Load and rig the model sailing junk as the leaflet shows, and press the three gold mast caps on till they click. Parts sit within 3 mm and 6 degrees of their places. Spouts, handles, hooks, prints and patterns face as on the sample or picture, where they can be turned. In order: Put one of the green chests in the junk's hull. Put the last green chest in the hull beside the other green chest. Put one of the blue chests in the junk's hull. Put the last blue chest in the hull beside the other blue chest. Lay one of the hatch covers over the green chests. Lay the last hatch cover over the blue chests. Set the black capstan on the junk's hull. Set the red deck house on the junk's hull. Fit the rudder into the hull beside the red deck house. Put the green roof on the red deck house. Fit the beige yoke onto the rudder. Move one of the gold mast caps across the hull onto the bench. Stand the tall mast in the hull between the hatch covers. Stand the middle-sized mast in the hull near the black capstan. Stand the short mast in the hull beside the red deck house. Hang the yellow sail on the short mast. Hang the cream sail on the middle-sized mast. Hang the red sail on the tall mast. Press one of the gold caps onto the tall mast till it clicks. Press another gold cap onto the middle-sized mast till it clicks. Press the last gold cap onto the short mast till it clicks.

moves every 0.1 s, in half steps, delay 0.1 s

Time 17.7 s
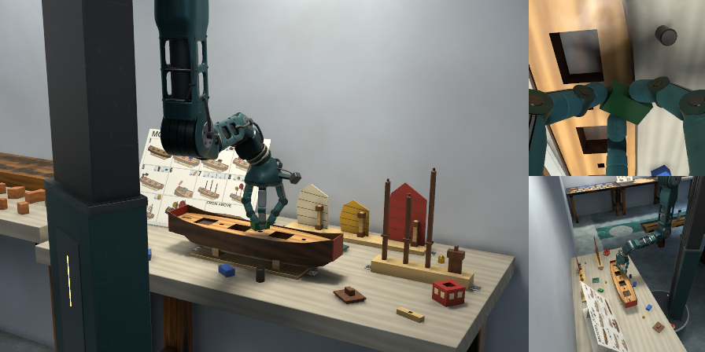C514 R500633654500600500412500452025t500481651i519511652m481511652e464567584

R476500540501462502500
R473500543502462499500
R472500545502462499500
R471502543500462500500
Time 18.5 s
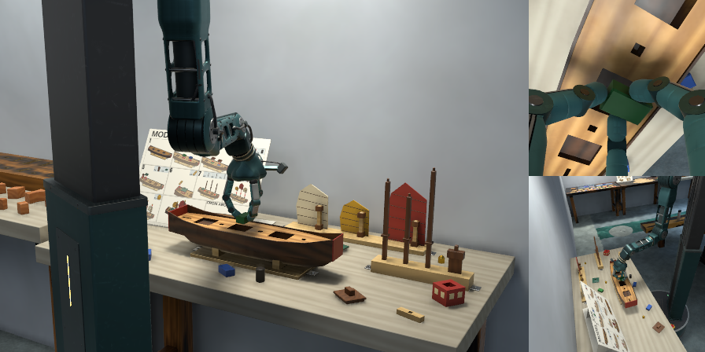C514 R489635671500600500447500415025t500481651i519511652m481511652e466567592

R496504505
R500500500
hold
hold
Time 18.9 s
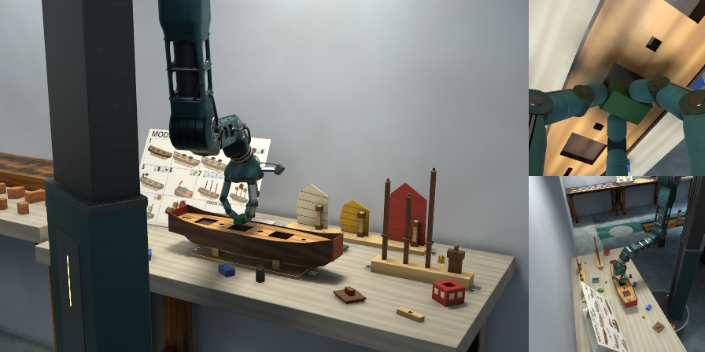C514 R487636673500600500450500414025t500481651i519511652m481511652e466566594

hold
R493504504
R485506510
R482508512498498501500
R485508510
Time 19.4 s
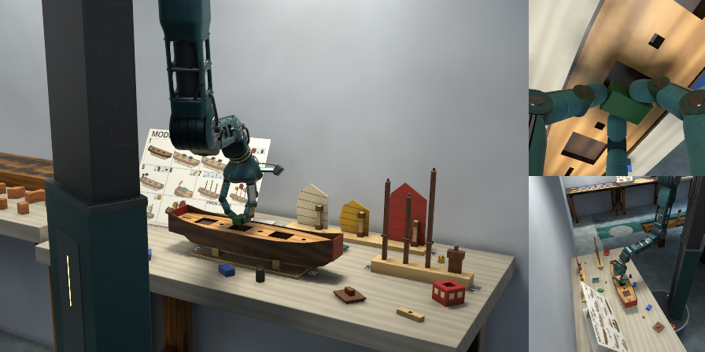C514 R486636674500600500450500414025t500481651i519511652m481511652e466566595

R491508508
R493508507
hold
hold
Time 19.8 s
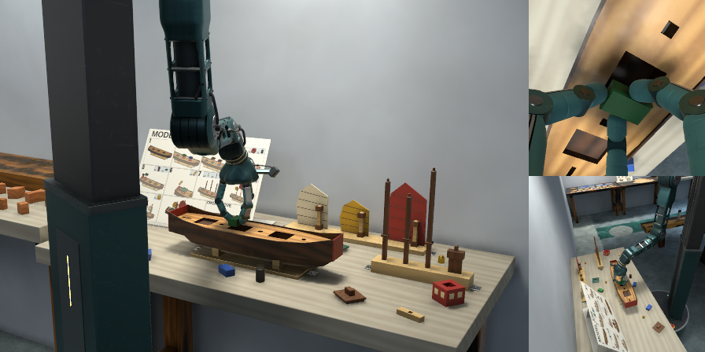C514 R484638676499600500450499413025t500481651i519511652m481511652e466566597

hold
R501506497
R501510497
R499514498
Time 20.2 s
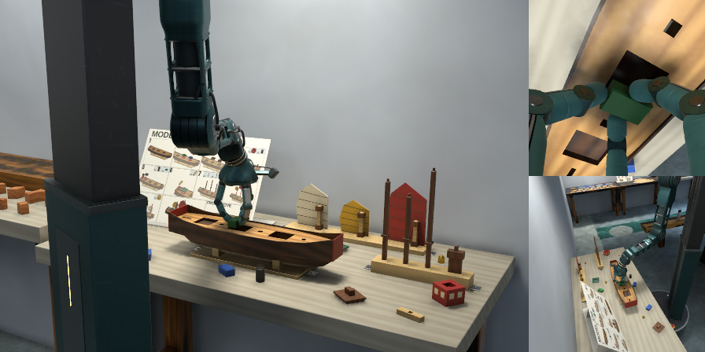C514 R483639676499600500450499413025t500481651i519511652m481511652e466566597

R500512500499500498500
hold
hold
R500502500
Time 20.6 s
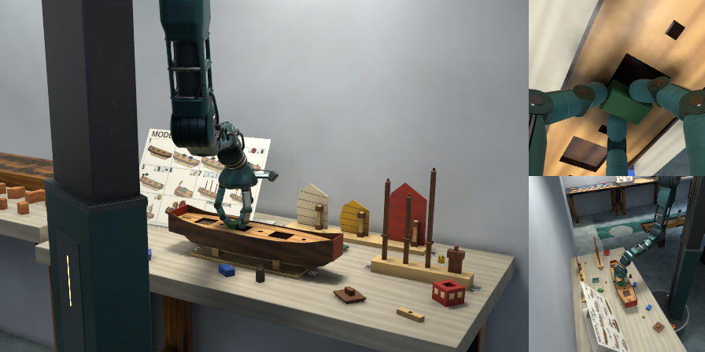C514 R483641676500600499450499413025t500481651i519511652m481511652e466566598

hold
hold
Ri496498499m504498499
Ri499499500m501499500
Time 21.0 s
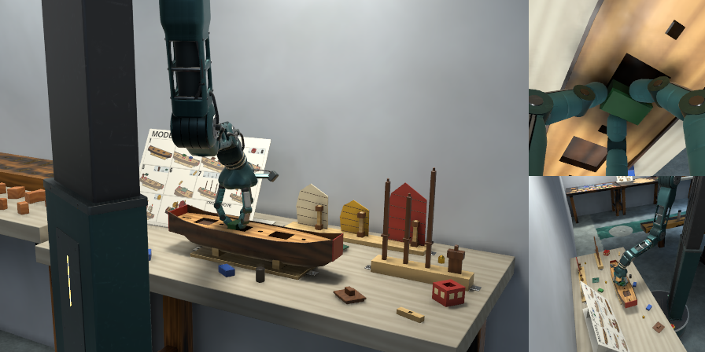C514 R483641676500600499450499413025t500481651i519511652m481511652e466566598

Rt500499500i501500500m499500500
Rt500498500m499501500
Rt500497500i501501499m498501500
Rt500497500i502501499m497502500
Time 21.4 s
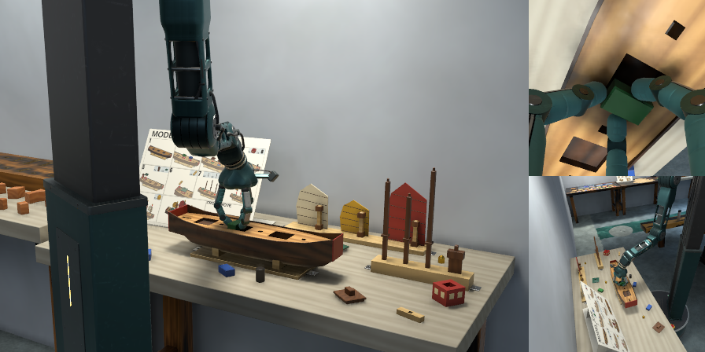C514 R483641676500600499450499413027t500480651i521512653m481511652e466566598

Rt500497500i503502499m496503500
R500500500i502501500m495503501
hold
Rm497502501
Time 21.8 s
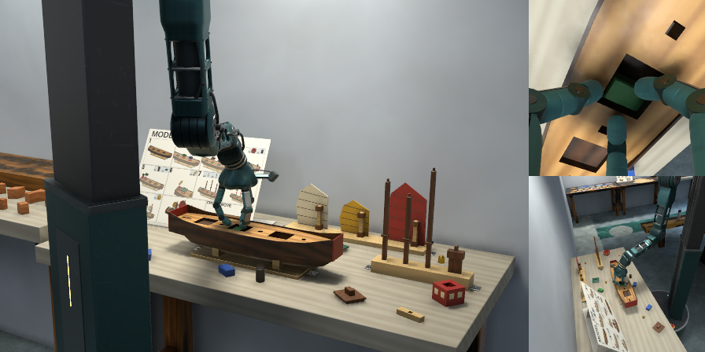C514 R483641676500600499450499413034t500477651i523513652m478513651e466566598

Rm497502501
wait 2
R498488508500504500500t500493501i504503500m492504501
R499472520500510500500t500492501m491505501
R499456539500520500500t500493501m496503500
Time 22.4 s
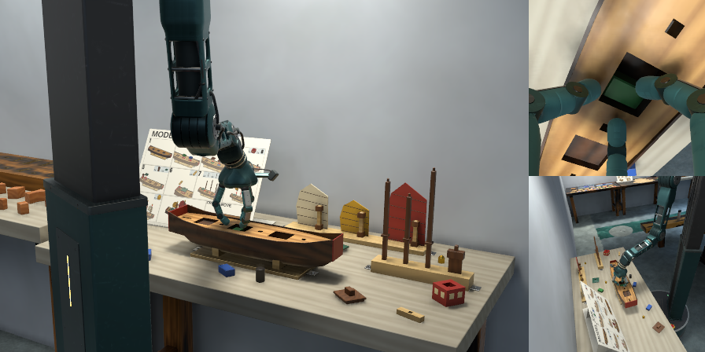C514 R483640677500600499449499414042t500473651i525514652m473516652e466566598

R498450552500528500500m501500500
R497448557500532500500
R497450557500534500500t500499500
R498450559500534500500
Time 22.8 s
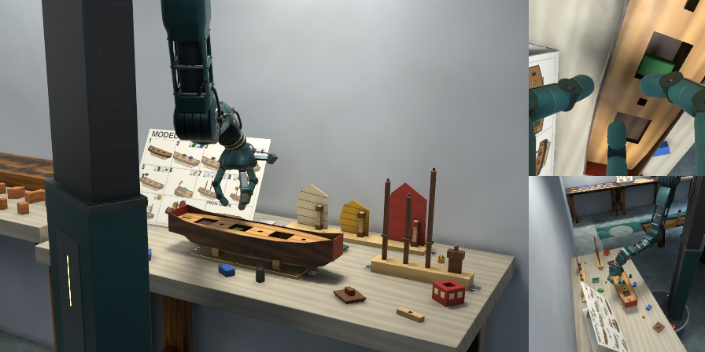C514 R483629687499600500432499426048t500469652i528516652m471517652e466564607

R498452559500534500500
R498452559500532500500
R497454557500530500500
R498466549500522500500
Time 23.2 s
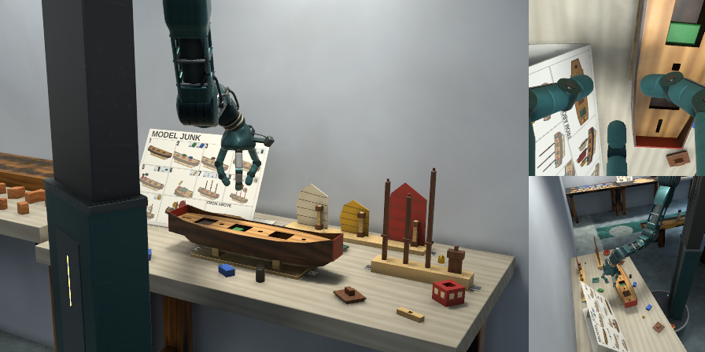C514 R482619699499600500417499444048t500468652i528516652m472516652e465558622

R498480534499512498500
R499492517
R499498506500502500500
R500500500
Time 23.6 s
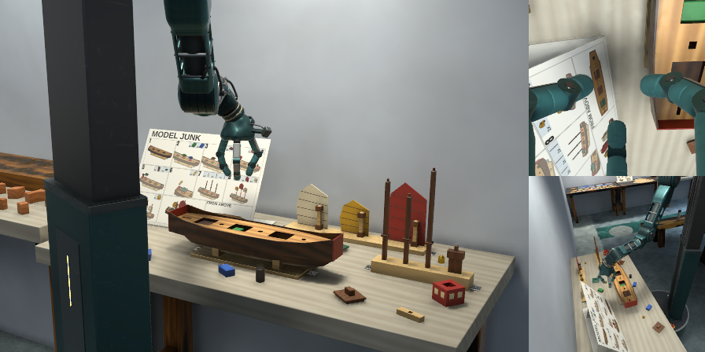C514 R482616705500600499413500451048t500468652i528516652m472516652e465552631

hold
B501500499
B505500489
B514500471
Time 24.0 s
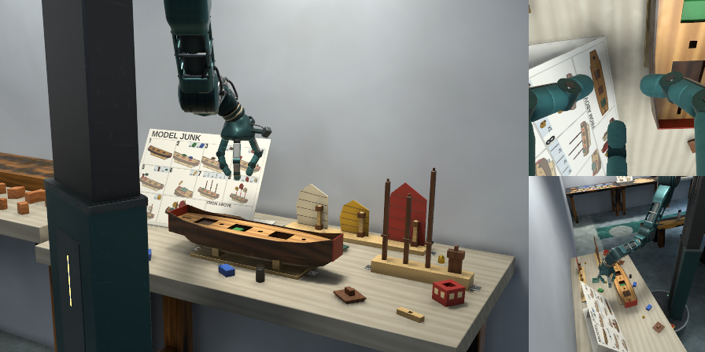C514 R482616705500600500412500452048t500468652i528516652m472516652e465552631

R506500501 B523499453
B527499443
B526499444
B521499456
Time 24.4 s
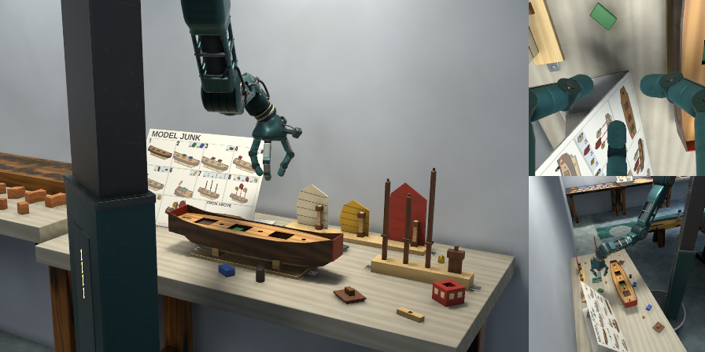C514 R508616705500600500407500464048t500468652i528516652m472516652e478552633

B513500474
R490496496
R487496498
R492498500
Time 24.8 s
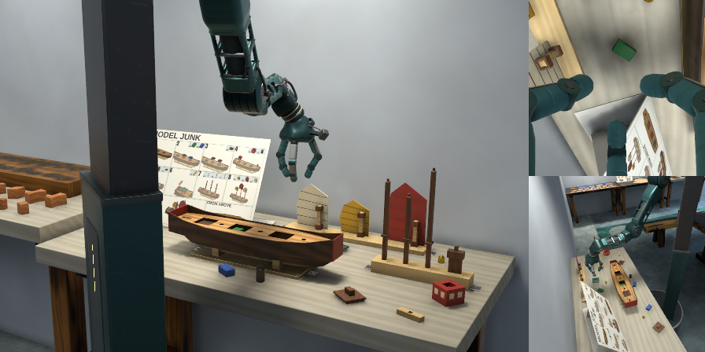C514 R521616703499600500404499471048t500468652i528516652m472516652e489552634

hold
hold
hold
hold
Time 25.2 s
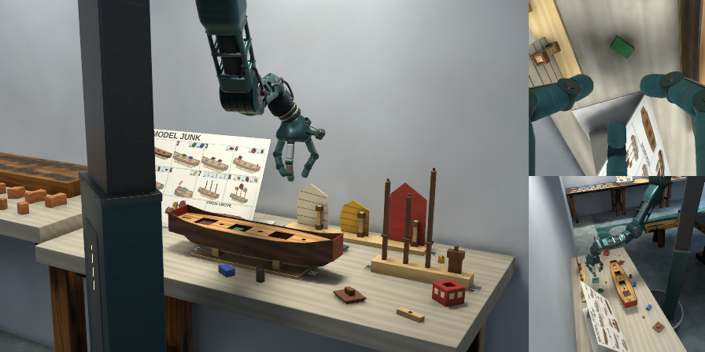C514 R520616703500600500405500470048t500468652i528516652m472516652e488552634

hold
hold
hold
hold
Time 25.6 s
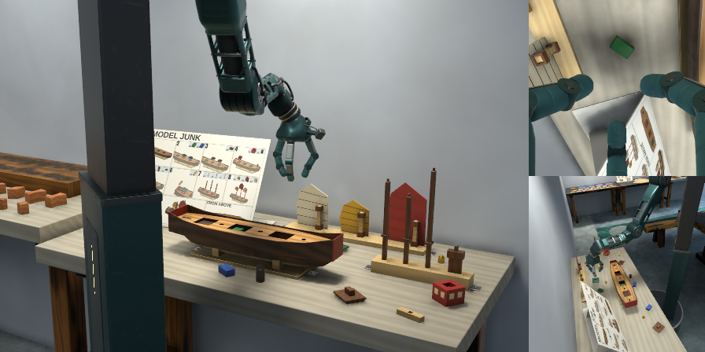C514 R520616703500600500405500470048t500468652i528516652m472516652e488552634

R503508500e500508500
R500522500e500522500
R499536499e500536500
R500546500e500542500
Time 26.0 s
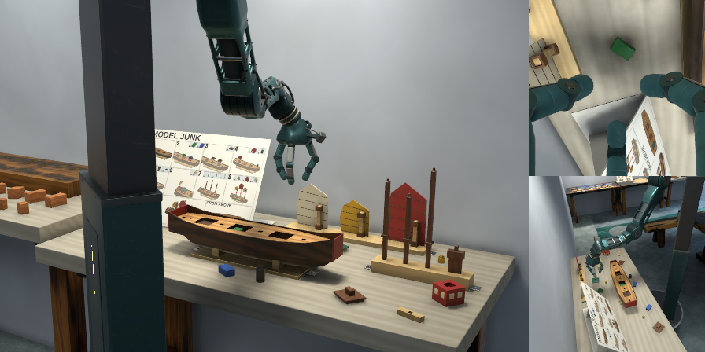C514 R520619703500600500405499470048t500468652i528516652m472516652e488554634

R500556500e501544501
R501552501e500544500
R500546500e500544500
R500542500e500544500
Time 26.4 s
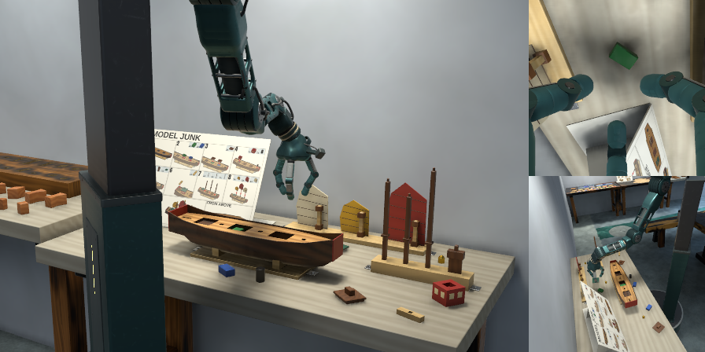C514 R520630703500600500405500470048t500468652i528516652m472516652e488563634

R499542499e500544500
R500542500e500544500
R500544500e500544500
R500544500e500544500
